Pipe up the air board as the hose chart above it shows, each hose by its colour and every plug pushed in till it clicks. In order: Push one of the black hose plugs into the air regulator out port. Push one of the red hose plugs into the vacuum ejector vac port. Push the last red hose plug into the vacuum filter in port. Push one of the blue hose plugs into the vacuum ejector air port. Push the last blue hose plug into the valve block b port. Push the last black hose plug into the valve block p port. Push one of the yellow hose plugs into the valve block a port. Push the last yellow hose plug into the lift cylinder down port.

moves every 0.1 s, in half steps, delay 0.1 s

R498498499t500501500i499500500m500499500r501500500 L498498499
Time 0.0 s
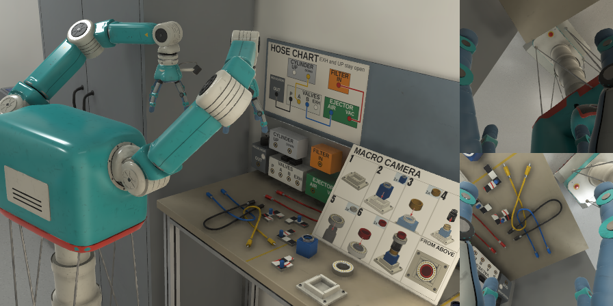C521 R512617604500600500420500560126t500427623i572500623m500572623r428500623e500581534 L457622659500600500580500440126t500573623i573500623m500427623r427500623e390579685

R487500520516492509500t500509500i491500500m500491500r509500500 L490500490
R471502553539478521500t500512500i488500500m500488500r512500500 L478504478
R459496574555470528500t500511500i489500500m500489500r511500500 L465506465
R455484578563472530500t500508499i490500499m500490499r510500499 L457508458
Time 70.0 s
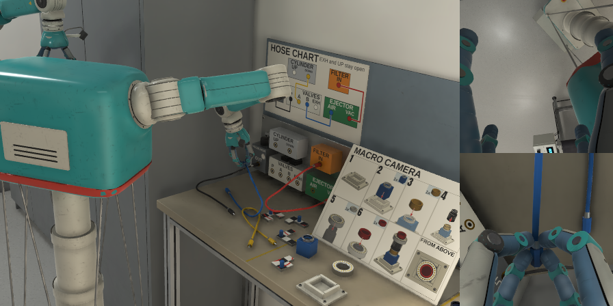C521 R521677680530595502423523560013t500488622i512500622m500515623r485500623e532593621 L370602667500600500595500469126t500573623i573500623m500427623r427500623e307567696

R570498486485550498500
R572506478488550498500
R572514464494550494500
R569520449501546487500
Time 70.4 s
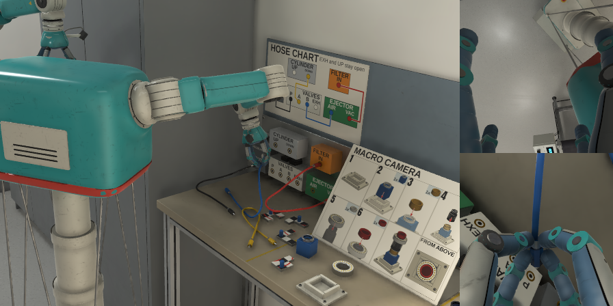C521 R536677677529594481451532581013t500488622i512500622m500515623r485500623e531595624 L370602667500600500595500469126t500573623i573500623m500427623r427500623e307567696

R563524436507542479500
R555530430512538475500e521500459
R551532428513536473500e519502458
R548532430512534475500e516508463
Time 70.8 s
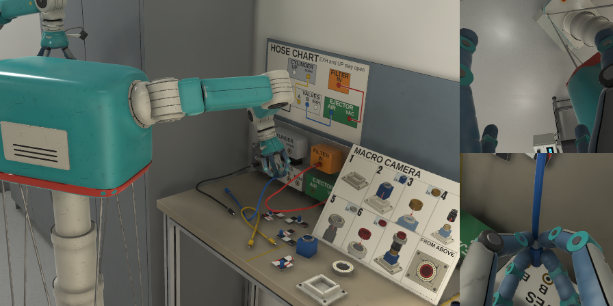C521 R550683665534590474485532593013t500488622i512500622m500515623r485500623e535597617 L370602667500600500595500469126t500573623i573500623m500427623r427500623e307567696

R546530441511530476500e511510472
R543526455509524480500
R535518483506514489500
R528514504
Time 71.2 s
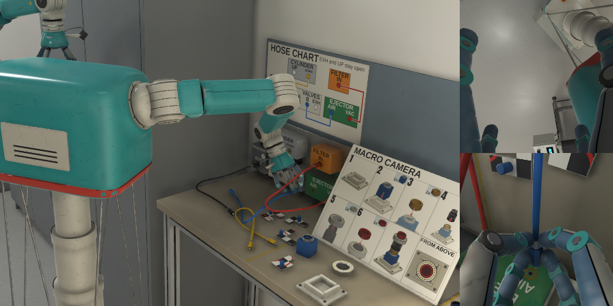C521 R560690652544586472511525596013t500488622i512500622m500515623r485500623e537599610 L370602667500600500595500469126t500573623i573500623m500427623r427500623e307567696

R517506511
R508500507
hold
hold
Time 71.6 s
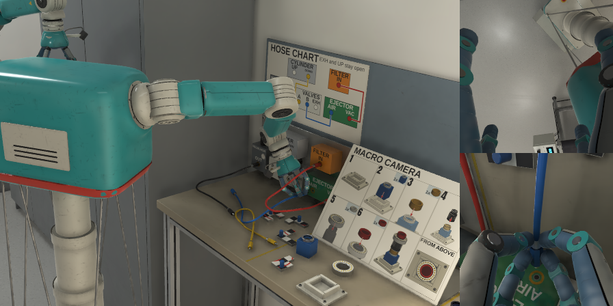C521 R564692653544585472514524596013t500488622i512500622m500515623r485500623e537601611 L370602667500600500595500469126t500573623i573500623m500427623r427500623e307567696

hold
hold
R508498507
R515498510501500498500
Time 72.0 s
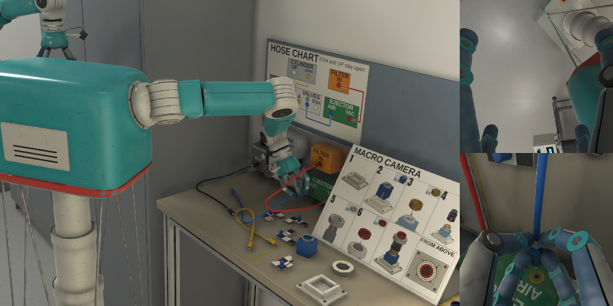C521 R565692653544585472513524596013t500488622i512500622m500515623r485500623e537601611 L370602667500600500595500469126t500573623i573500623m500427623r427500623e307567696

R515500510
R513500509
R511498509
R510496508501498498500
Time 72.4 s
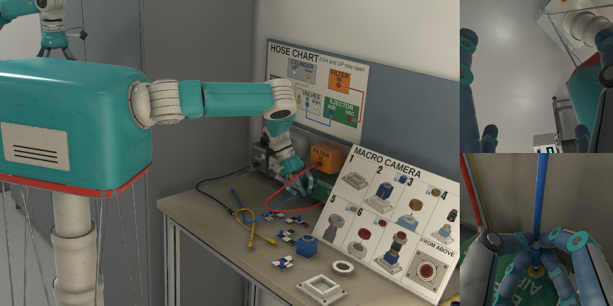C521 R568692656545585473514524596013t500488622i512500622m500515623r485500623e536603613 L370602667500600500595500469126t500573623i573500623m500427623r427500623e307567696

R508496507502496496500
R508496507505496496500
R510496508507494492500t500507496i488500493m500485492r515500492
R512496511509492489500t500508495i486500492m500483491r517500491
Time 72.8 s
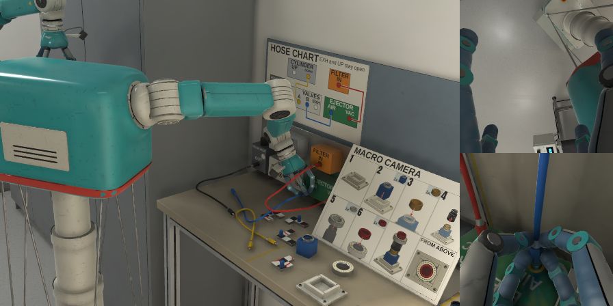C521 R569692657547585475512522597013t500488622i512500622m500515623r486500623e536603614 L370602667500600500595500469126t500573623i573500623m500427623r427500623e307567696

R514494512510492490500t500510495i484500491m500482490r519500490
R515494515509494491500
R517492519507496492500t500509495
R521492521
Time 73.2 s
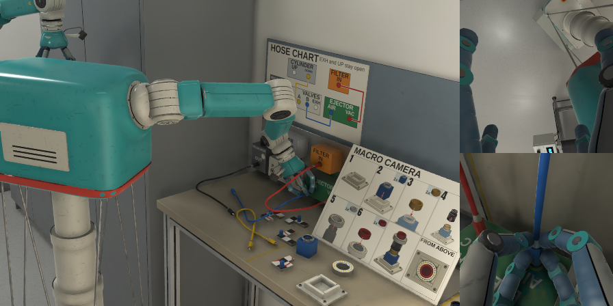C521 R571692658553582481509517598013t500489622i512500622m500515623r486500623e536603613 L370601667500600500595500469126t500573623i573500623m500427623r427500623e307567696

R516492516t500509495
R515492515
R510492510
R504494505
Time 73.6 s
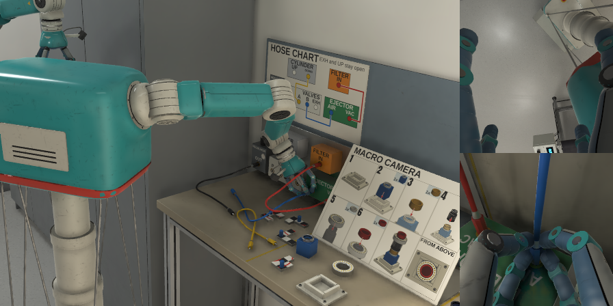C521 R571692658554582481509517598013t500488621i512500622m500514623r486500623e536604613 L370601667500600500595500469126t500573623i573500623m500427623r427500623e307567696

R499494502504498497500
R495494497
R495496497
hold
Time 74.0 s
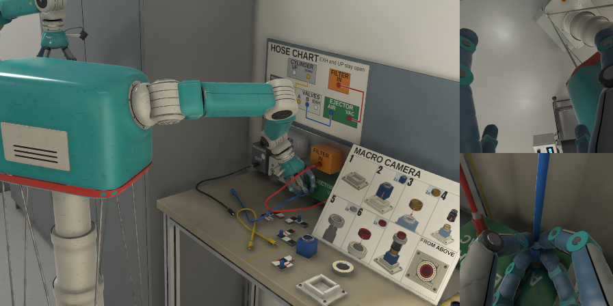C521 R571692658555582482508516598012t500489621i511500621m500515623r486500623e537603612 L371602667500600500595500469126t500573623i573500623m500427623r427500623e307567696

Rt500507496i487500493m500484491r516500491
Rt500508496i486500492m500482490r518500490
Rt500509495i485500491r519500489
hold
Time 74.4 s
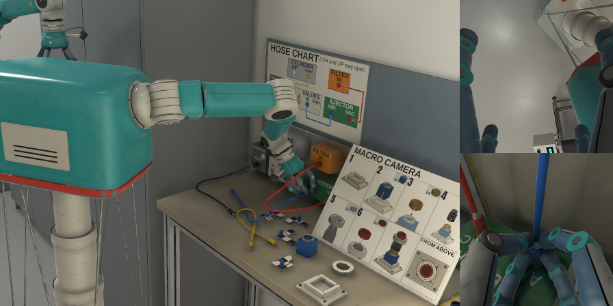C521 R571692658555582483508515598012t500489621i511500621m500515623r486500623e537603611 L371602667500600500595500469126t500573623i573500623m500427623r427500623e307567696

Ri485500492m500481490
Rt500507496i487500493m500484491r517500491
Rt500500499i496500497m500493495r507500495
Rt500492501i506500501m500503499r497500499
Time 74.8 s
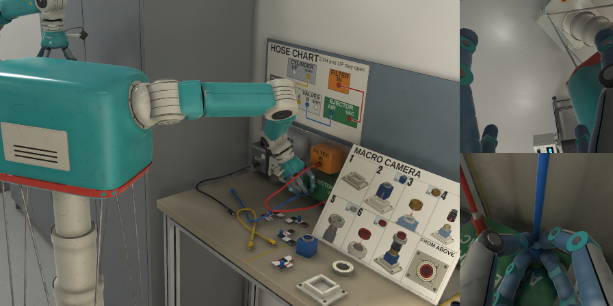C521 R571692658555582483508515598012t500489621i512500622m500515623r486500623e537603611 L370602667500600500595500469126t500573623i573500623m500427623r427500623e307567696

Rt500490502i510500502m500507500r493500500
Rt500490502i511500502m500508501r492500500
Ri508500501r493500500
Rt500498500i503500500m500503500r497500500
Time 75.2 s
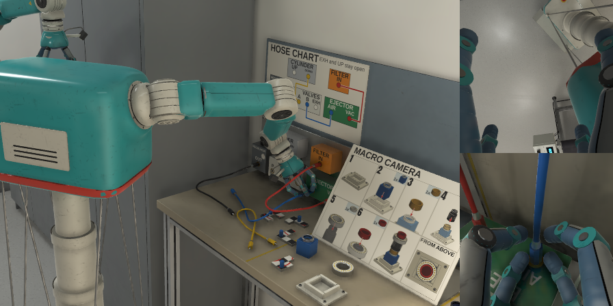C521 R570692658555582483508515598028t500479623i520500623m500521623r479500623e537603611 L370602667500600500595500469126t500573623i573500623m500427623r427500623e307567696

hold
R492488498t500499500i501500500m500502500r498500501
R480476498
R462468502501494503500m500501500
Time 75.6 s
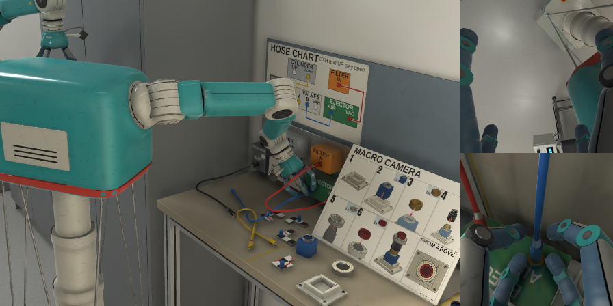C521 R569691658555582483508515598032t500477623i523500623m500523623r477500623e537602611 L370602667500600500595500469126t500573623i573500623m500427623r427500623e307567696

R441464504502482508500i501500500e506464485 Le500498500
R427474512506468515500
R424490517507456520500
R423502519506450522500
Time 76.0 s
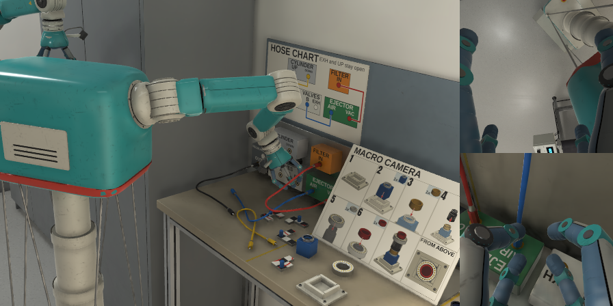C521 R556686660550586494490512599033t500477623i523500623m500523623r476500623e538596608 L370602667500600500595500469126t500573623i573500623m500427623r427500623e307567696

R424506522505448523500
R423508524503446524500
R424506522500446525500
R424506522500448525500e498494508
